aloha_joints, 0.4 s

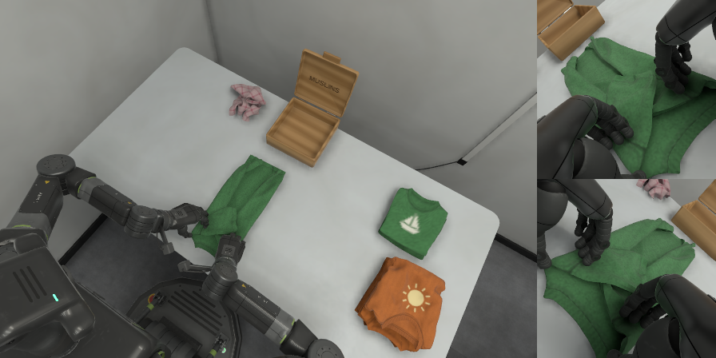R joints 62 47 -82 137 27 -75 73, 366 -74 23, -5 13 -99, 94 34 0, 40, tips 15 19 124, 21 74 125, 4 75 125, -13 75 122, -27 77 109. L joints 67 42 -86 133 28 -75 76, 378 48 23, -5 -13 -99, -94 34 0, 40, tips 15 -20 124, 21 -74 125, 4 -74 125, -13 -75 122, -28 -76 109. Torso joints 187. Base. Camera 264 -312 1072, 34 22 -91, 53 -85 -1
[1.177, 0.725, -1.494, 2.328, 0.494, -1.308, 1.326, 0.41, 0.015, -0.020, 0.124, 0.021, -0.074, 0.125, 0.004, -0.074, 0.125, -0.013, -0.075, 0.122, -0.028, -0.076, 0.109, 1.090, 0.818, -1.423, 2.395, 0.476, -1.306, 1.269, 0.42, 0.015, 0.019, 0.124, 0.021, 0.074, 0.125, 0.004, 0.075, 0.125, -0.013, 0.075, 0.122, -0.027, 0.077, 0.109, 0.187, 0.000, 0.000, 0.000]

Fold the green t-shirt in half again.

[1.178, 0.722, -1.492, 2.324, 0.497, -1.308, 1.324, 0.42, 0.015, -0.020, 0.124, 0.021, -0.074, 0.125, 0.004, -0.074, 0.125, -0.013, -0.075, 0.122, -0.027, -0.076, 0.109, 1.090, 0.818, -1.423, 2.395, 0.477, -1.306, 1.270, 0.41, 0.015, 0.019, 0.124, 0.021, 0.073, 0.125, 0.004, 0.074, 0.125, -0.013, 0.075, 0.122, -0.027, 0.077, 0.109, 0.187, 0.000, 0.000, 0.000]
